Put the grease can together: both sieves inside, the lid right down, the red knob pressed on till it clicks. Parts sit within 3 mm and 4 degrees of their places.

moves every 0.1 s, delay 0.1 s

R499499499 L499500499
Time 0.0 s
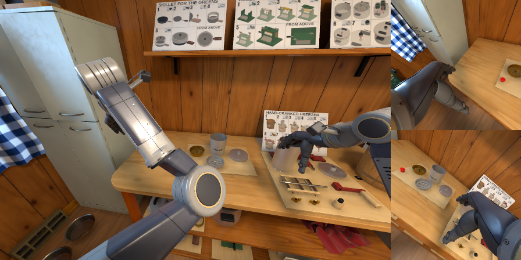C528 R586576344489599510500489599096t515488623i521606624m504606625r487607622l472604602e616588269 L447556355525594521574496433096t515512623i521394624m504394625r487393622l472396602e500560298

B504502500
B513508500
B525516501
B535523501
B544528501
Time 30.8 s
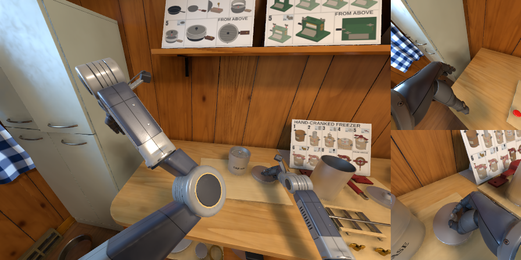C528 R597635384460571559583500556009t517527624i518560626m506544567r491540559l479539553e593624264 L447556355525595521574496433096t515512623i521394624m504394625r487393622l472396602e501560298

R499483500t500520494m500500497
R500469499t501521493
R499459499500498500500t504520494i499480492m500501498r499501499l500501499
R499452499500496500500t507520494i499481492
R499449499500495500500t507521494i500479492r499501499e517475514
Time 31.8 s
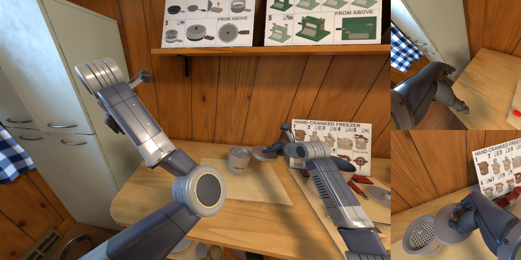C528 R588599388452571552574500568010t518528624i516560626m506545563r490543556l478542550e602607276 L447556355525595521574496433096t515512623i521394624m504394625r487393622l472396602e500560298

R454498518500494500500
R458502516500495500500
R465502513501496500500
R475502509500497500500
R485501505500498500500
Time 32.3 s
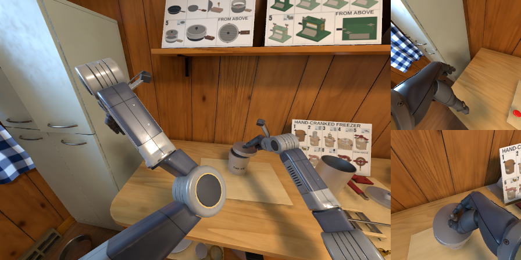C528 R567599397447571547566500575010t518528624i515560626m506545563r490543556l478542550e595603286 L447557355525595521574496433096t515512623i521394624m504394625r487393622l472396602e501560298

R492500502e499497503
R495500500
hold
hold
hold
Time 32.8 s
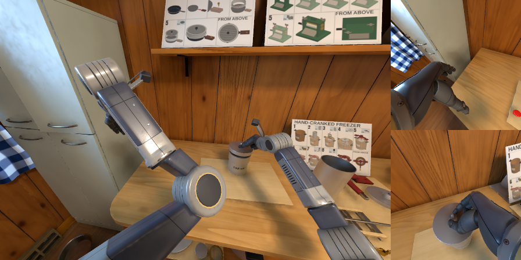C528 R564599398447571546566500576010t518528624i515560626m506545563r490543556l478542550e594602288 L447556355525595521574496433096t515512623i521394624m504394625r487393622l472396602e501560298

hold
Rt501521493
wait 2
R499503499
R499507498
R499509498
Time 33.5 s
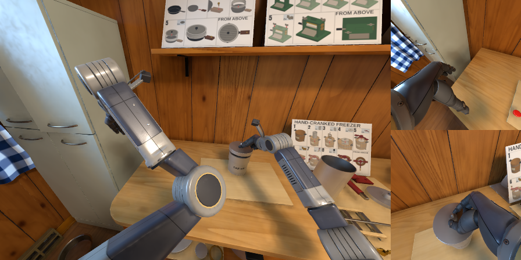C528 R564600398446571546566500576010t517528624i515560626m506545563r490543556l478542550e594603288 L447556355525595521574496433096t515512623i521394624m504394625r487393622l472396602e501560298

R499508499
R499507499
R499506499
R500503499
hold
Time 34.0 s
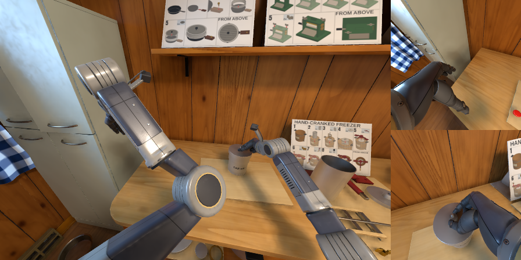C528 R564605398447571546565500576010t517528624i516560626m506545563r490543556l478542550e593605286 L447556355525595521574496433096t515512623i521394624m504394625r487393622l472396602e501560298

hold
R499500499
Rt501516495i503484494
Rt500505499i501494499
R499499499t500499500i500501500
Rt500498500i499502500
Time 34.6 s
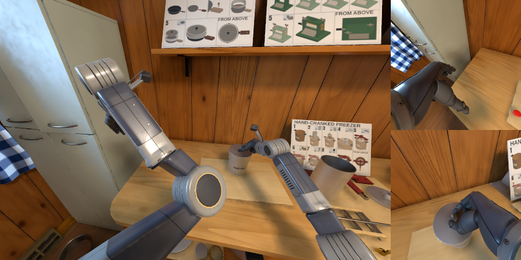C528 R564605398447571546566500576011t516527624i516561626m506545563r490543556l478542550e593606286 L447557355525595521574496433096t515512623i521394624m504394625r487393622l472396602e501560298

R499497499t500497500i499503500
R498489498t500496500i499504500
R494482496t500489500i500514499m500498503r500500503l500499503
R481484488501497501500t500486500i500518499m500499507r500499504
R467491480501495501500t499491500m500499505r500498507l501498506e499505497
